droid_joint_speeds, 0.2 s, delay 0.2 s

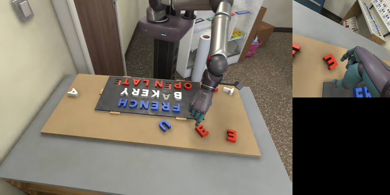R joints -85 83 -64 73 55 34 32, 514 452 74, -1 0 -100, 100 -4 -1, 39, tips 15 9 124, 15 83 126, 6 44 74, -10 40 66, -22 39 59. Torso joints 777. Base. Camera 1029 491 682, -60 -36 -71, -50 86 -2

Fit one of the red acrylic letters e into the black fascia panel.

[0.22, 0.17, -0.22, -0.59, -0.17, 0.64, 0.94, 0.59, 0.000, 0.000, 0.000, 0.000, 0.000, 0.000, 0.000, 0.000, 0.000, 0.000, 0.000, 0.000, 0.000, 0.000, 0.000, 0.000, 0.000, 0.000, 0.00]
